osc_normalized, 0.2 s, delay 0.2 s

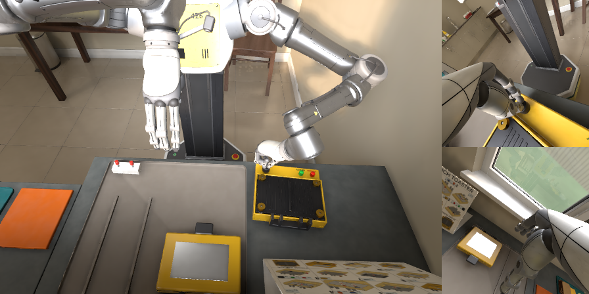R 561 38 443, 0 0 -100, 100 0 0, 104, tips 9 -10 133, 25 112 135, 7 113 135, -11 113 131. L 392 289 74, 0 0 -100, 59 80 0, 0, tips 17 -44 134, 25 -57 135, 6 -55 135, -11 -43 71. Base. Camera 949 150 836, -64 -3 -77, -4 100 0

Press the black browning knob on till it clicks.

[-0.002, -0.002, 0.001, 0.000, 0.000, 0.000, -1.00, 0.000, 0.000, 0.000, 0.000, 0.000, 0.000, 0.000, 0.000, 0.000, 0.000, 0.000, 0.000, -0.004, -0.003, -0.047, 0.000, 0.000, 0.000, 1.00, 0.001, -0.012, -0.006, -0.003, 0.006, -0.003, 0.000, 0.008, -0.001, 0.000, 0.000, -0.011, 0.000, 0.000, 0.000]
